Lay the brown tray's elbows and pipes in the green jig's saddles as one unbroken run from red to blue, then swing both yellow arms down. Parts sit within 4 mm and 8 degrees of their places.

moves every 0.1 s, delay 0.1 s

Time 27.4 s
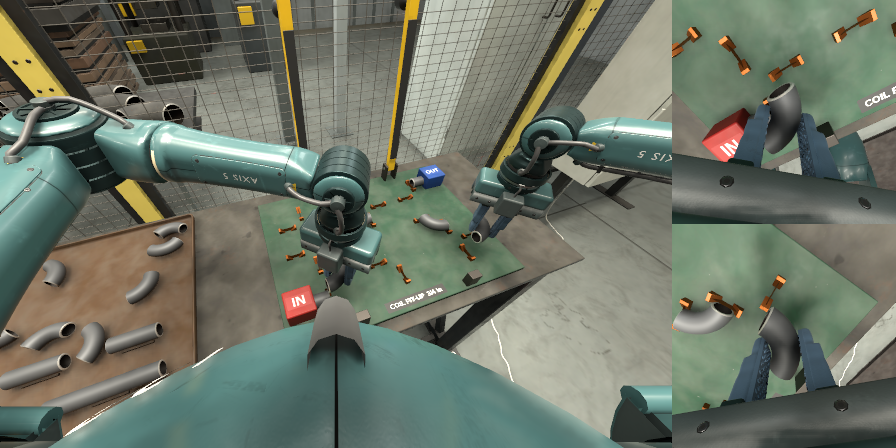C548 R576600337498600501590502457028e623530280 L501601310499600500590501457028e427539316 E500549

hold
hold
hold
R503514503 L502514501
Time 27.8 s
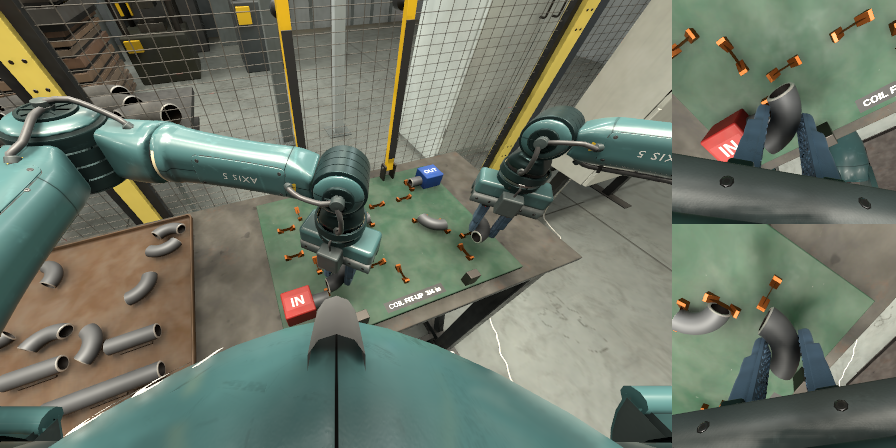C548 R576600337498600500590502457028e624530280 L501601310499600500590501457028e428539316 E500549

R505527505500501499500 L504527503
R504528504 L504528502
R501519501500500500500 L502519501500501499500
R500511499 L500511500
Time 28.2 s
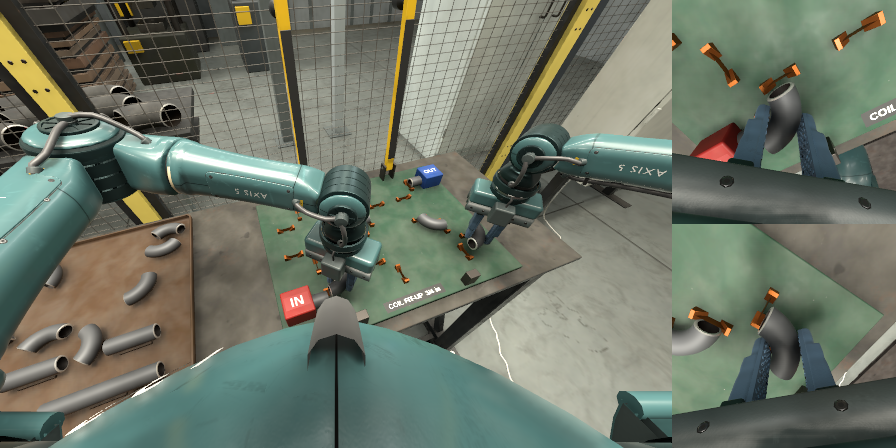C548 R577608338499600500590501457028e623533281 L502609311499600500590501457028e429543315 E500549

R500507500 L499507500
R500504500
L500501500
hold
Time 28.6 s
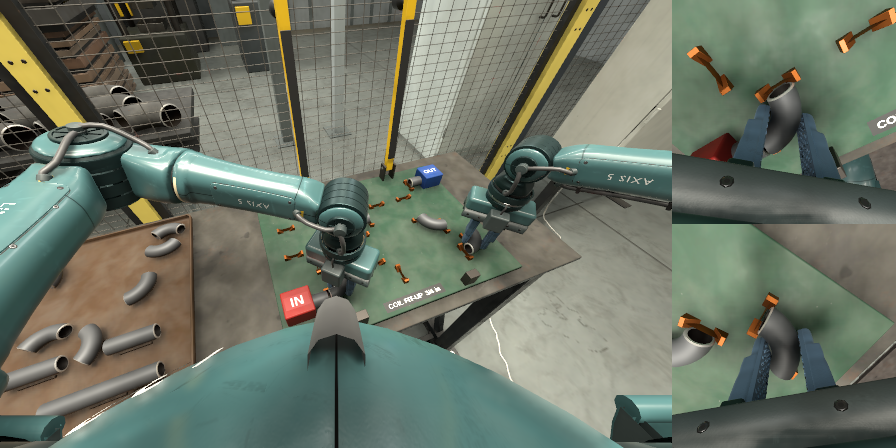C548 R577612339499600500590501457028e622534282 L502613311500600500590500456028e429545315 E500549

R500499500
hold
hold
R499499500
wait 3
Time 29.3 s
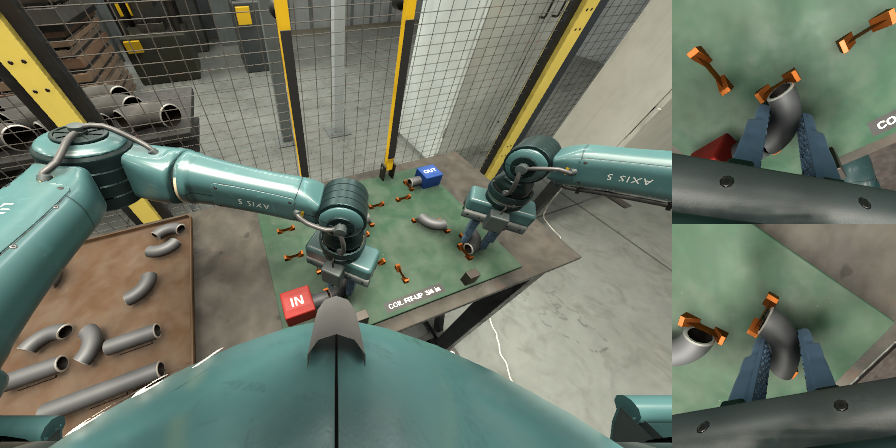C548 R577612338499600500590501457028e622534282 L502613311500600500590500456028e429545315 E500549

R500500500500500500513 L499500499500500500513
hold
hold
hold
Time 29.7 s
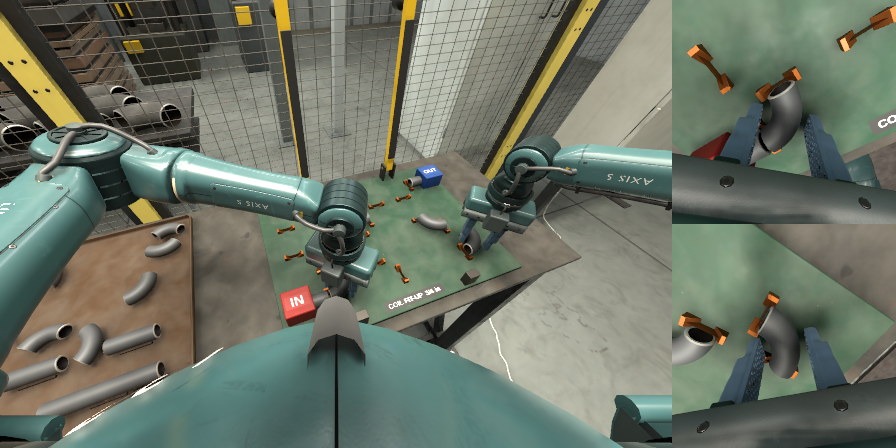C548 R577612339499600500590501457041e622534282 L502613311500600500590500456041e429545315 E500549

R500492500 L500491501
R499476500 L500476500
R499472499 L488470500500494500500
R500482496 L465476501500484500500
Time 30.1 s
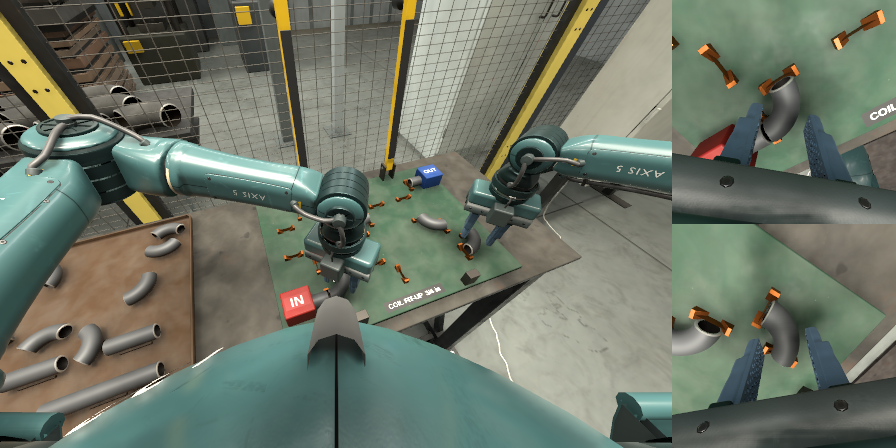C548 R576605339499600501590501457041e623532281 L500605311500600500591500459041e426541315 E500549

R500493493 L447486501500477500500
R499496493 L442491501500474500500
R500496493 L442494499499474501500
R501497492 L441495497499474501500
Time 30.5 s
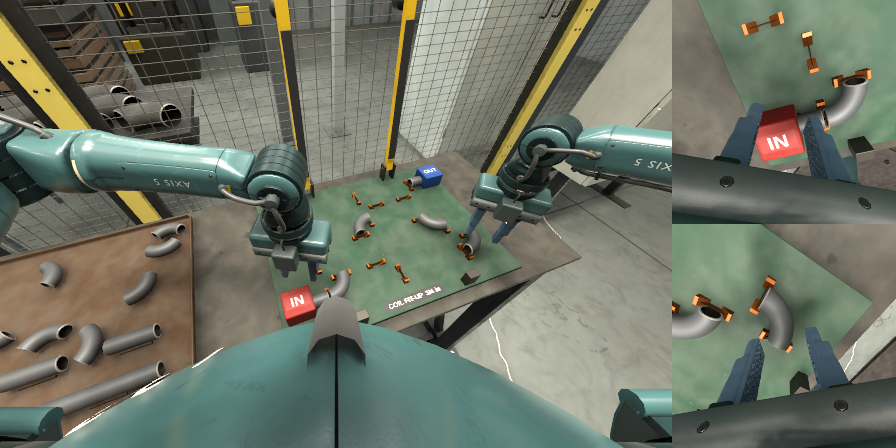C548 R577602336499600500590501457041e624532279 L481600311501600500599499488041e409539309 E500549

R500497492 L440496495500474500500
R499497492 L441496493500474500500
R500498492 L443497490500474501500e454496450
R500498492 L443497487500474501500e459496444
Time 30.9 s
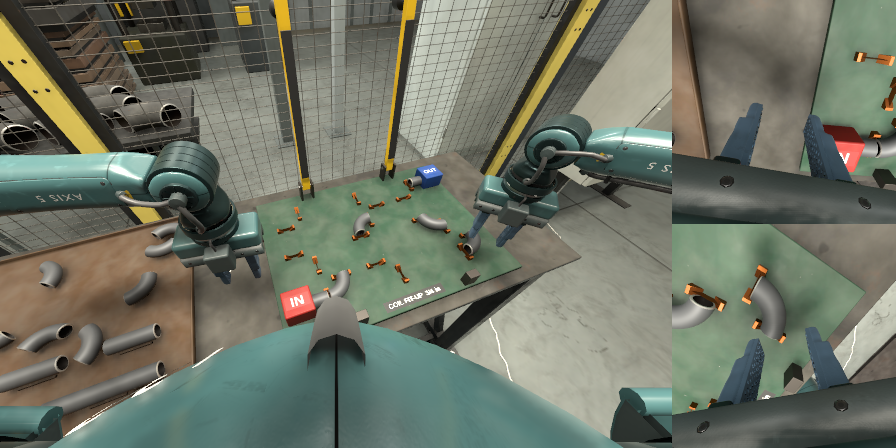C548 R577601333499600500590501457041e626532276 L456599308501600500596499526041e386538292 E500549

R500498492 L443498484500474501500e463498437
R500498492 L443499481499474500500
R500499491 L445500479499474500500
R500499491 L447501476500474501500
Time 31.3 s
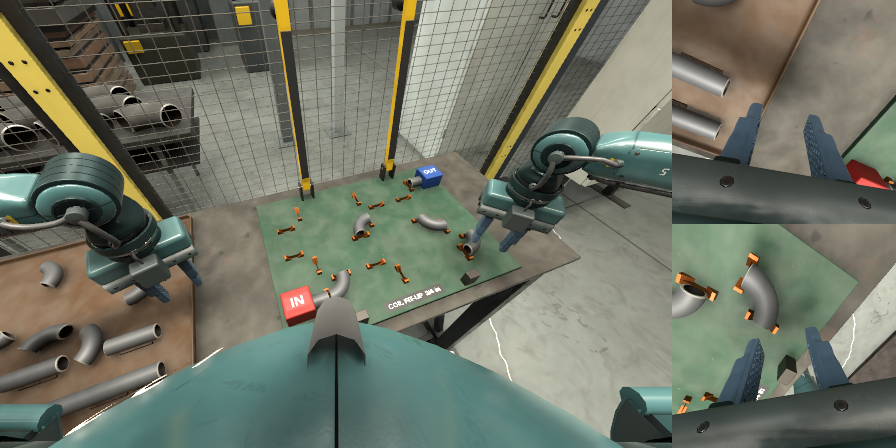C548 R577601329499600500590501457041e627532273 L429598300501600500577499564041e368538258 E500549

R500499492 L448502473500475501500
R500499492 L448502471500475500500
R500499492 L449502469499474500500e508502425
R500499492e502498495 L451503467499474501500e514504430
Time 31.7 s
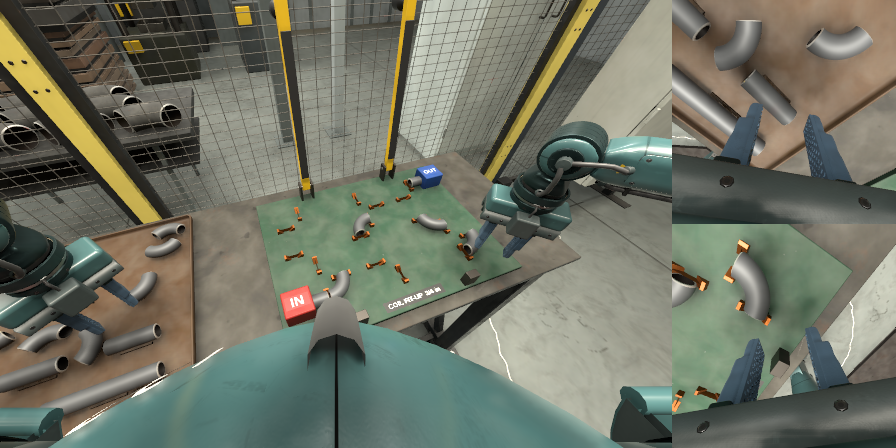C548 R577600326499600500590501457041e628532271 L410599289501600500552499585041e366537233 E500549

R500500492 L452504466500474501500
R500500491 L453504465500474501500
R500501491 L454505462500474500500
R500500492 L456505461500474500500e530499452
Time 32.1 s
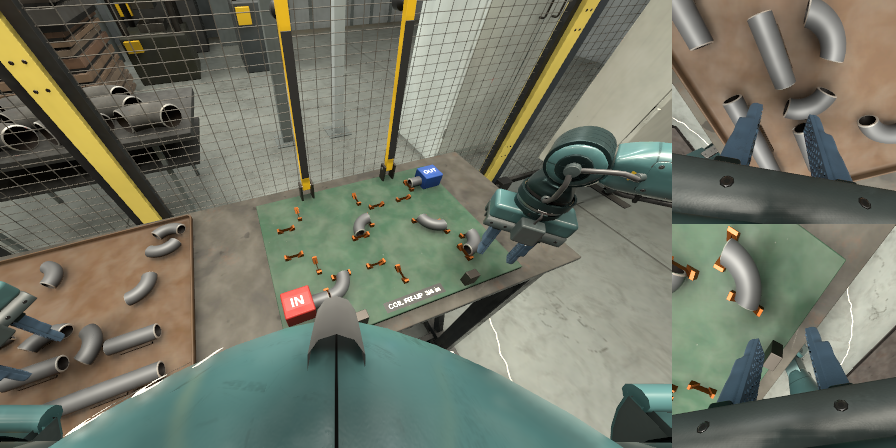C548 R577600322499600500590501457041e629532268 L388600273500600500512500599041e377537200 E500549

R500500492 L457505460499474500500e530502458
R500500491 L459505459499474500500e528500465
R499500492 L464504462500477501500e526499473
R500501494 L472503468500481501500e520499481
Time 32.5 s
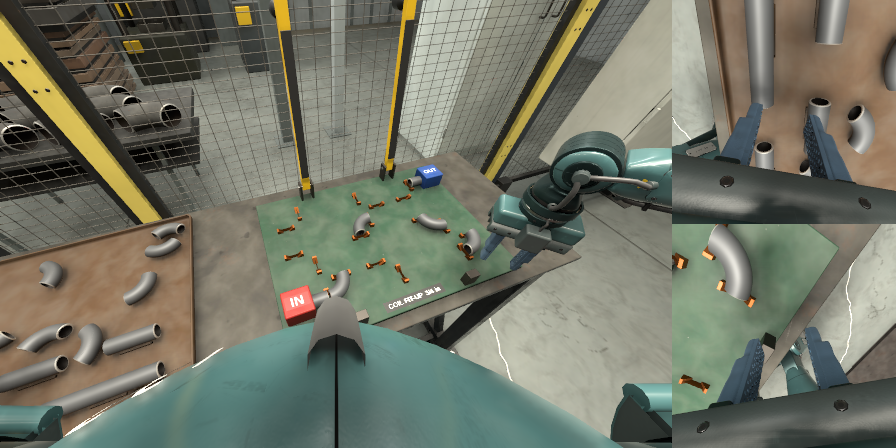C548 R577600319499600500590501457041e630532266 L373602258501600500479500598041e386538187 E500549

R500500496 L482502479500488501500e513500488
L492501490499494500500e505499495
Le500500500
hold
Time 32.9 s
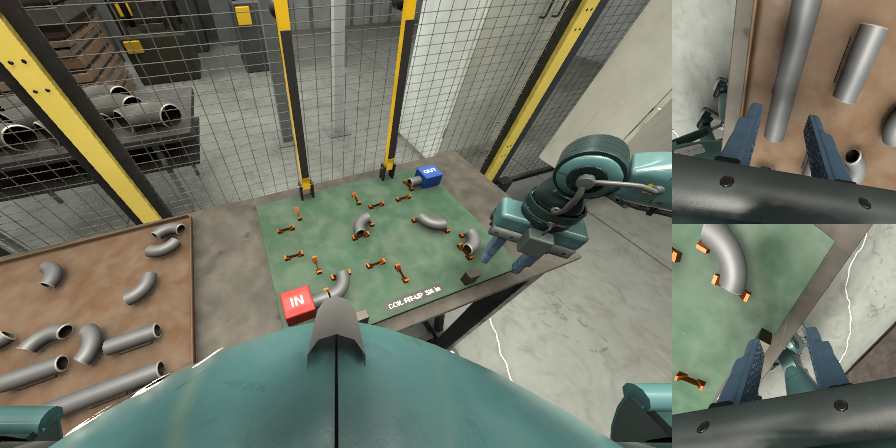C548 R577600317499600500590501457041e631533265 L367603250500600500465500594041e392537181 E500549

hold
hold
L504514501
L507528502500500501500
L506530502
